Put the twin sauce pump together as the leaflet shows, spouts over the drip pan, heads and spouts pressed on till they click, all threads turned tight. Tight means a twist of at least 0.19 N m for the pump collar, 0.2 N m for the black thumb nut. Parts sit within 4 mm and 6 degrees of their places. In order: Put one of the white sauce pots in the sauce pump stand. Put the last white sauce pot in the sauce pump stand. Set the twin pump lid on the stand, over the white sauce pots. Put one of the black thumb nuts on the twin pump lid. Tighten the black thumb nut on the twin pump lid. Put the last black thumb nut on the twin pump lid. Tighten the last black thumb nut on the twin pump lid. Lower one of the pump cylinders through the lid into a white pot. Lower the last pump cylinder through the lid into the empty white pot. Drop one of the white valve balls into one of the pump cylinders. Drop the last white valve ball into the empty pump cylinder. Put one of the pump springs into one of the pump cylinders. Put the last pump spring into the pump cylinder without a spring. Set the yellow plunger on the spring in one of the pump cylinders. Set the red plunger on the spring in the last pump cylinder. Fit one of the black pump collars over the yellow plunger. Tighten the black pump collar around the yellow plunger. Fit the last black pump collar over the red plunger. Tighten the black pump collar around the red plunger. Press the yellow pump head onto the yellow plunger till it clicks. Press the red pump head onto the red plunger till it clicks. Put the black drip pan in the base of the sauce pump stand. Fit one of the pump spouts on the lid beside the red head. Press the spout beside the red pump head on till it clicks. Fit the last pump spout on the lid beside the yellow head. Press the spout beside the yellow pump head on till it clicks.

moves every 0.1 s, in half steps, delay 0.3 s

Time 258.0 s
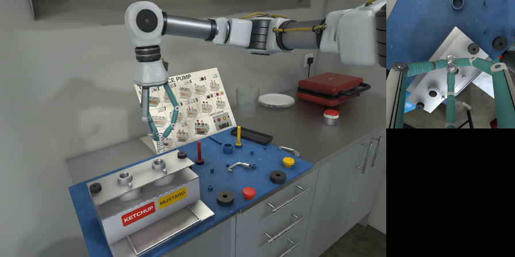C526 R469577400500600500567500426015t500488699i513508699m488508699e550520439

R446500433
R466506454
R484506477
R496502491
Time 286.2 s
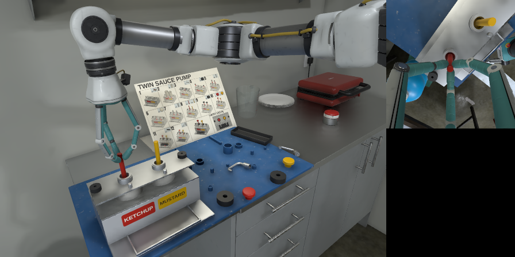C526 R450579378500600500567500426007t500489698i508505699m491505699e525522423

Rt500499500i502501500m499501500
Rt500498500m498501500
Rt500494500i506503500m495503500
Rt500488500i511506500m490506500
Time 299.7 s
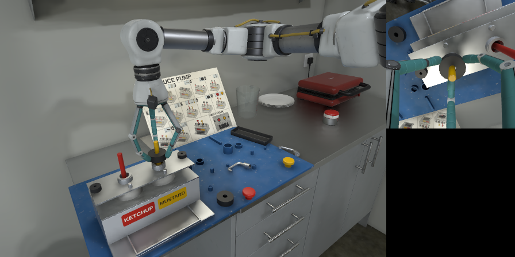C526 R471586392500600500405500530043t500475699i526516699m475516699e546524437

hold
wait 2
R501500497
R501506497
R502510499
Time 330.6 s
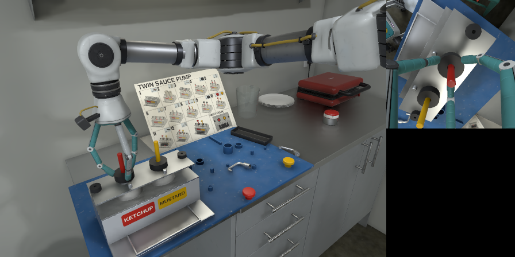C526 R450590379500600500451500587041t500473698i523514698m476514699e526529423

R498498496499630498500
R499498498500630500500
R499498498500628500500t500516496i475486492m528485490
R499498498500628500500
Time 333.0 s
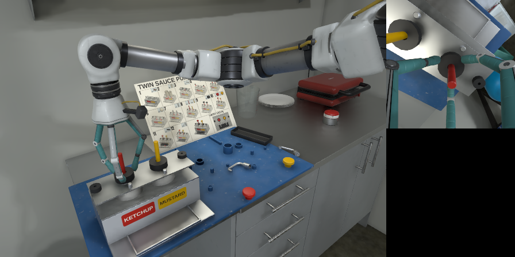C526 R450591379500600500421500438041t500473699i524514698m477514699e526538421

R503498496502480499500t500501500i500500501m500500501
R500498496501442502500t500499500i501500500m500501500
R500498496501404502500t500499500i502500500m500501500
R501498497501380502500t500499500i502500500m500501499
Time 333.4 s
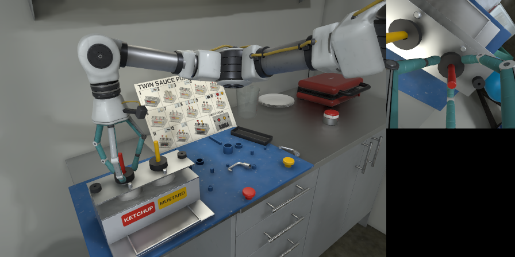C526 R450591379500600500423500436042t500473699i524514699m476514699e526538420

R501498497500374500500t500498500i502501500m499502500
R502498499500372500500t500496500i504502500m496503500
R502496499500370500500t500495500i505502500
R504496498501370502500t500497500i503501500
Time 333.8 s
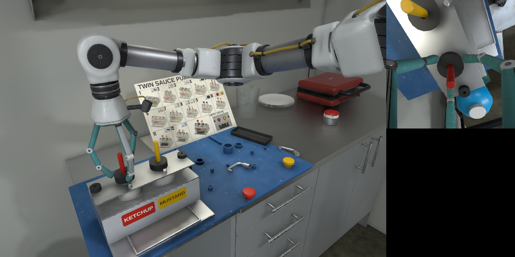C526 R450591379500600500472500404047t500470699i526515699m474515699e526537421

R503498496501370502500m499500500
R503498496500372500500
R501496497500372500500
R502496499500370500500
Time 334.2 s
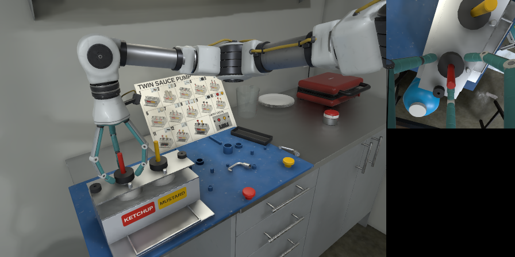C526 R450591379500600500551500414057t500465699i530517699m470518699e526534422

R504496498500370500500
R504498498500370500500
R501498497500372500500
R502498499500372500500
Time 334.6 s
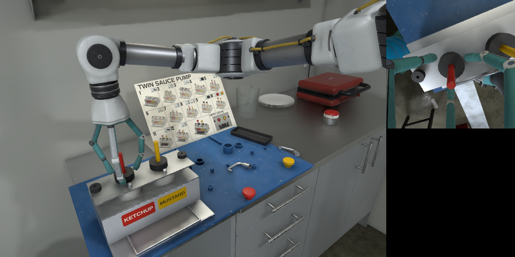C526 R449591379500600500598500479057t500465699i531517699m470517699e526532422

R504496498500372500500
R504496498498370501500
R503496496498370501500
R501498497500370500500
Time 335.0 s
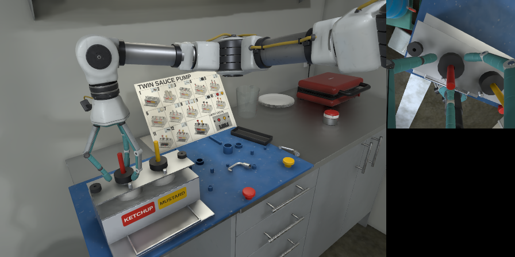C526 R449591379501600500582499557057t500465699i531517699m470517699e526531422

R501498497500372500500
R503498496500372500500
R504496498498370501500
R504496498498370501500
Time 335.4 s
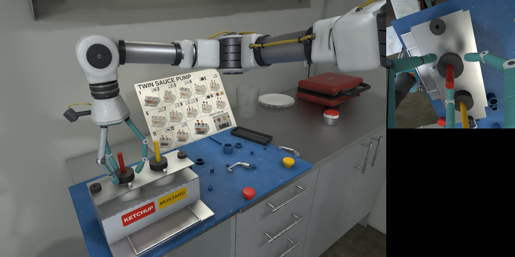C526 R449591379501600500514500599057t500465699i531517699m470517699e526529423

R504498498500370500500
R503498496500372500500
R503496496500372500500
R501496497500370500500
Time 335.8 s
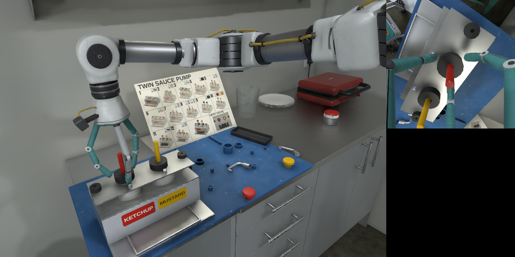C526 R450591379501600500437501578057t500465699i531517699m470517699e526528423

R501498497501378502500
R501498497500416500500
R504498498500460500500
hold
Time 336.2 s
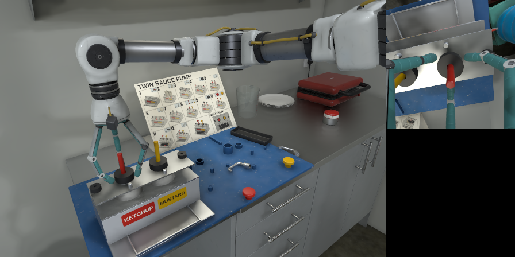C526 R449591379500600500400500507057t500465699i531517699m470517699e526527423

hold
hold
hold
hold
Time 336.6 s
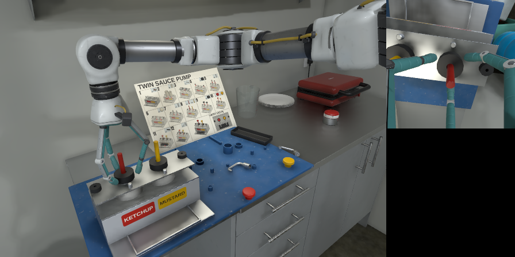C526 R449591379500600500402500480057t500465699i531517699m470517699e526526424

Rt500504500i497499500m504498500
hold
Rt500504500i497498501m504497500
Rt500504500i497498500m504497500
Rt500504500i496498500m504498500
Rt500499500i496498500m500501500
Rt500501500i499500500m502499500
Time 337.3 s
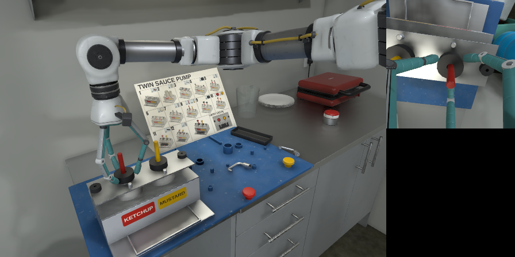C526 R449591379500600500402500480049t500469699i528516699m474515699e526526424

Rt500509498i491494498m511493497
Rt500517496i480489494m521487493
Rt500522494i474485491m527484490
R503498496500524500500m527485490
R503498496500568500500t500520494
R503500496500606500500
R502500495500624500500
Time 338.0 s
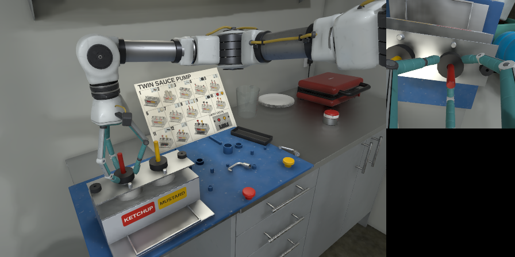C526 R450591379500600500402500481042t500472699i524514699m476513699e526526424

R502498495500630500500
R502498495500632500500
R500500496502632499500
R500500496502630499500
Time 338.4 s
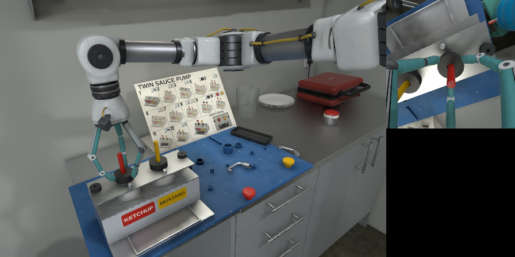C526 R450591379500600500410500544042t500472698i524514699m477514699e526527423

R500500496500630500500
R501498497500630500500
R501498497500632500500
R501500497500632500500
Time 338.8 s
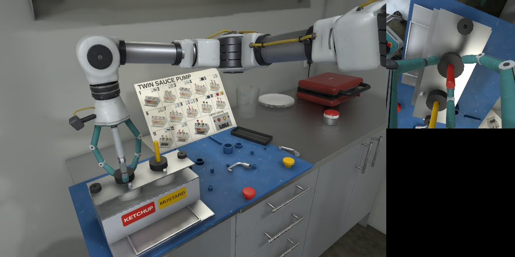C526 R450591379501600500472500596042t500473698i524514699m477514699e526529423

R501500497500632500500
R501500497500630500500
R501500497500630500500
R501500497500632500500
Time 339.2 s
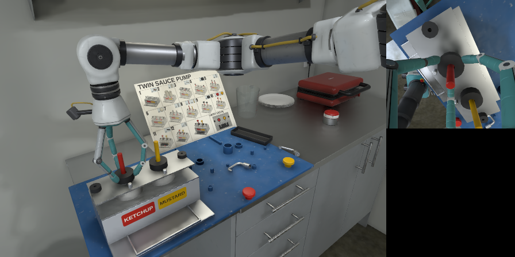C526 R450591379500600500553500585042t500473698i524514699m477514699e526530423

R501500497500632500500
R502500499500632500500
R502498499500630500500
R504500498500630500500
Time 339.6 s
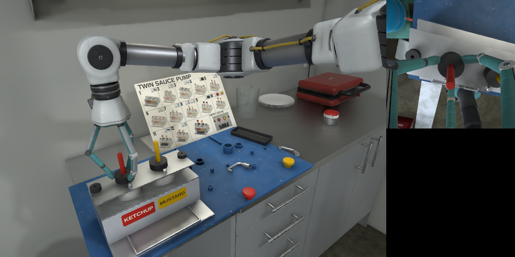C526 R450591379500600500598500519042t500473698i525514699m477514699e526532422

R504500498500632500500t500518495i473485490m526486490
R504500498500632500500
R503500496500632500500
R503500496500630500500i474486491m526486491
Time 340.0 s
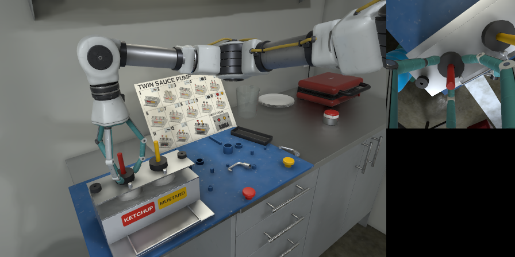C526 R450591379500600500580500440042t500473698i525514699m477514699e526534422

R503500496500630500500
R503500496500630500500
R503500496501632502500
R503500496502632499500
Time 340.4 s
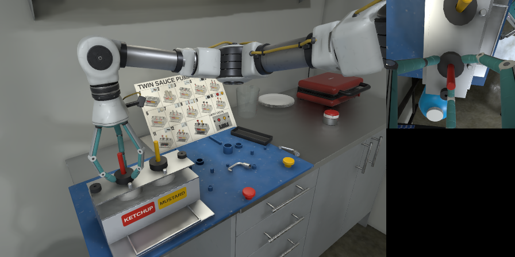C526 R449591379500600500509500400042t500472698i524514699m477514699e526536421

R503498496500606500500
R503498496500562500500
hold
hold
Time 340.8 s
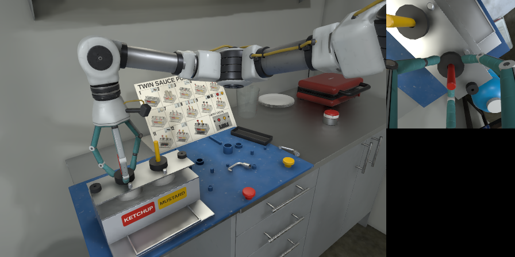C526 R449591379500600500433500426042t500472698i524514699m477514699e526538420

hold
R502496495502492499500t500514497i480490494m520489494
R502494495502478499500t500505499i493497498m507496498
R502494495501442502500t500499500i501500500m500501500
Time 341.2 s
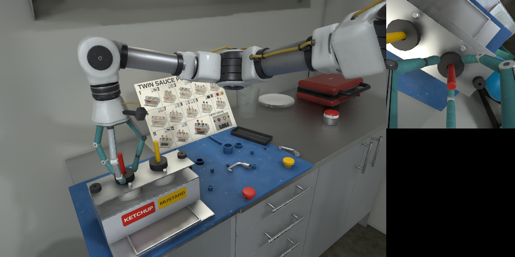C526 R450591379500600500421500439042t500472698i524514699m477514699e526539420

R503494496501406502500t500499500i502500500m500501500
R503494496501382502500t500499500i502500500m500502500
R503494496500374500500t500499500i502501500m500502500
R503496496500372500500t500497500i503501500m498503500
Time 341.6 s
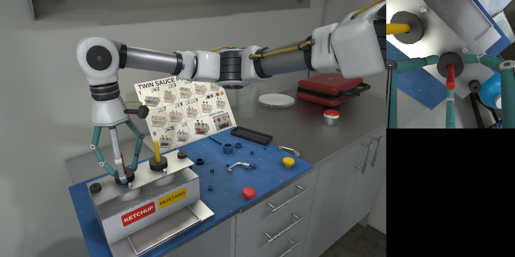C526 R449591379500600500437500422045t500470699i525515699m475514699e526538420

R504498498500372500500m498501500
R502496499500372500500t500498500
R502496499500372500500i501501500m498501500
R504498498500372500500m497501500
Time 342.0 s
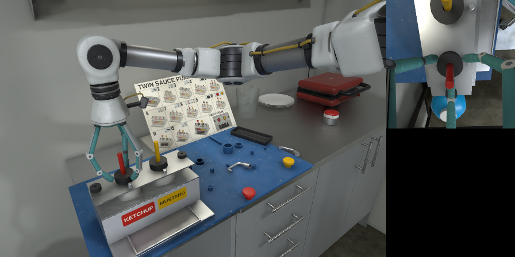C526 R450591378500600500511500401051t500467699i528516699m473517700e526536421

R504498498500372500500
R504496498500372500500t500499501i501501501
R501496497500374500500
R501498497498374501500
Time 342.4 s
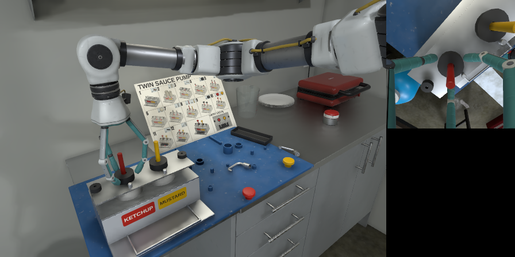C526 R450591379500600500580500440054t500466699i529517699m471518700e526534422

R502498499499372503500
R502496499501372502500
R504498498500380500500
R503502496500418500500
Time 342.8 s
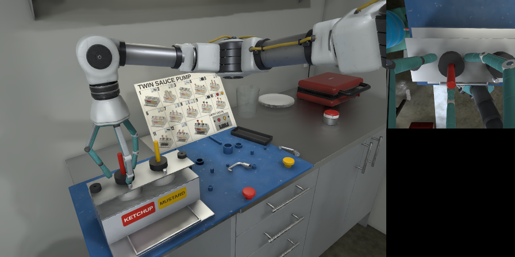C526 R449591378500600499599500516057t500465700i530517700m470518700e526532422

R503504496500460500500
hold
hold
hold
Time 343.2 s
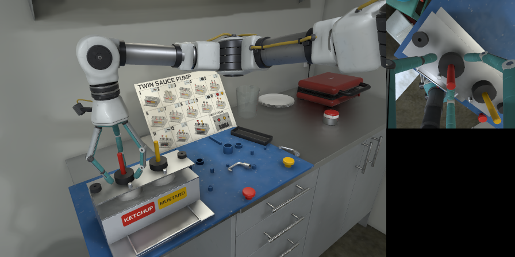C526 R449591379500600500568500573056t500465700i530517700m470518700e526531423

Rt500503500i497498500m502498500
Rt500505500i495497500m504497500
Rt500505500i495497500m504497500
Rt500505500i495497500m504497500
Rt500505500i499500500m504498500
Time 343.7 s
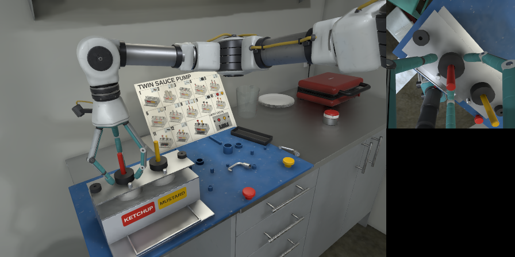C526 R450592379500600500567500574053t500467700i529516700m471517700e526531423

Rt500502500i497498499m502499500
Rt500509497i487493496m511494497
Rt500516495i477487492m521488493
R504498498500508500500t500521493i472484490m527484490
R504498498500546500500
R506496499500588500500
R506496499500618500500
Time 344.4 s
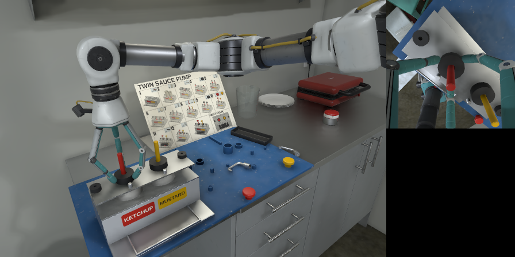C526 R449592379500600500567500574043t500473699i525514699m475514699e526531423

R505496497500624500500
R505496497500600500500i472487491m525484491
R505496497500572500500
R505496497500552500500
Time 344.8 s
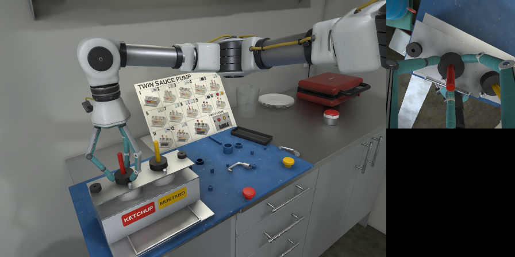C526 R450592379500600499593500538042t500473699i525513699m476514699e526532423

R505496497500544500500
R505496497500542500500
R504496496502544499500
R504496496502544499500
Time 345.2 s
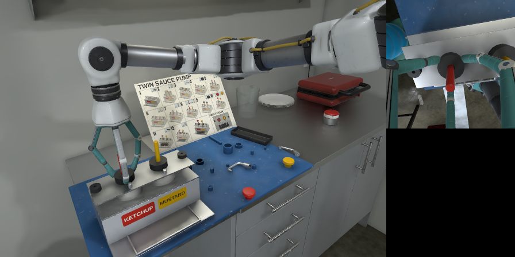C526 R450592379500600499599500485042t500473699i525513699m476514699e527533423

R504496496500544500500
R504496496500542500500
R504496496500542500500
R504496496500544500500
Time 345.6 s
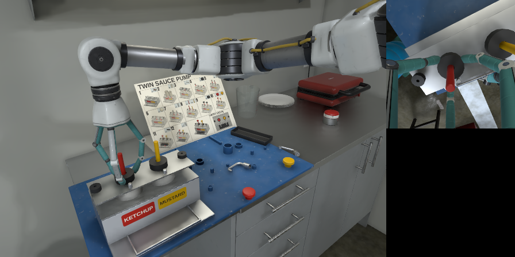C526 R450592379500600500591500459042t500473699i524513699m476514699e526534422

R504496496500544500500i472488491
R504496496500544500500
R504496496500542500500
R504496496500542500500
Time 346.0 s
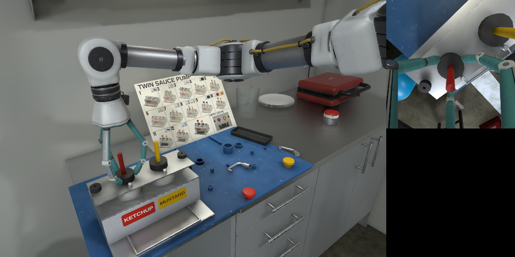C526 R450592379500600500576500435042t500473699i524513699m476514699e526534422

R504496496500542500500
R504496496500544500500
R504496496500542500500
R504496496502534499500
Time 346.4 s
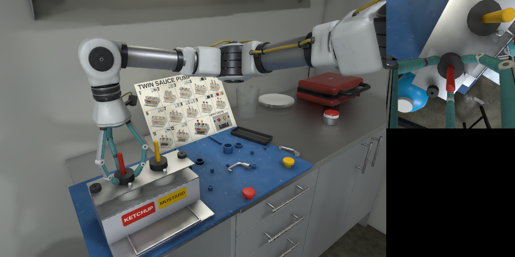C526 R450592379500600500556500417042t500473699i524513699m475514699e527535422

R504496496502524499500
R504496496500518500500i471490490m524482490
R504496498500494500500
hold
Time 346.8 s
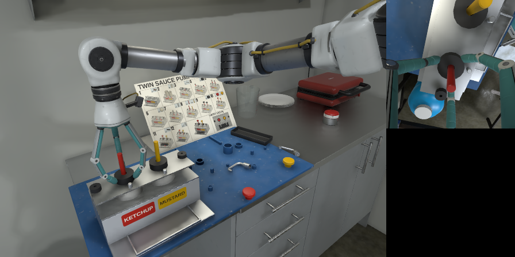C526 R450592379500600500533500406042t500473699i525513699m476515699e526536422

hold
R503496496
hold
R503496496500504500500
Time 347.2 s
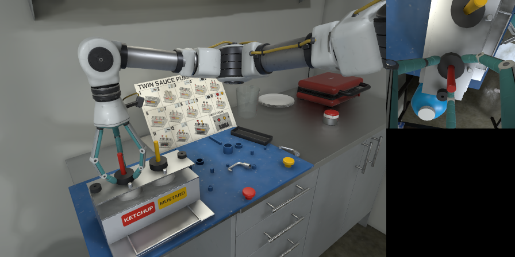C526 R450592379500600500532500405042t500473698i524514699m476514699e526536422

R503496496500512500500
R503496496501518502500
R503496496501520502500
R504496498500500500500t500519495i470491491m524481491
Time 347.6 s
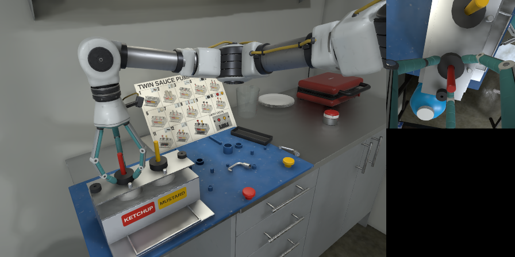C526 R450592379500600500531500405042t500473698i524514699m476514699e526536422

hold
hold
hold
hold
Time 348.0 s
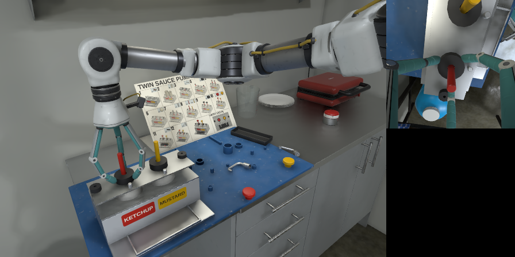C526 R450592379500600500526500404042t500473698i525513699m476515699e526536422

R503494496t500517496i473490492m522483492
R503488496t500508498i488496497m510492497
R504474498t500499500i500501500m500500501
R508452498i501501500m499500500
R517420503t500498500i502501500m499501500e502462513
R529404508t500495500i505502500m496503499e510438524
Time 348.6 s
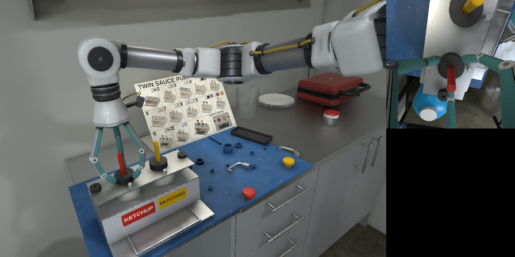C526 R450592379500600500528500404044t500473699i525514700m475515699e526536421

R544400516t500493501i506503500m494503500e524432535
R563414524t500494501e540454540
R588450534
R608490542
